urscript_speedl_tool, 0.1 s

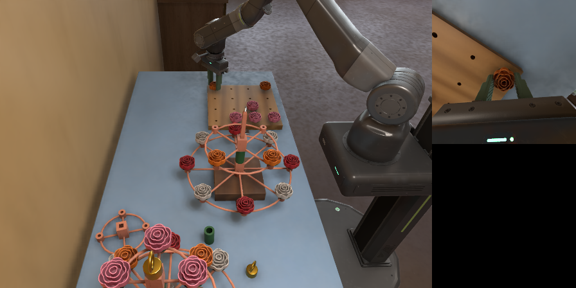R 9 685 1100, 0 100 0, -65 0 76, 39. Base. Camera 727, 1 68 73, 100 -2 0

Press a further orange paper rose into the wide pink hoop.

speedl(in_tool([0.005, 0.000, -0.128, 0.02, 0.00, 0.00]), a=5)
rq_move(166)
set_base([0.000, 0.000, 0.00])
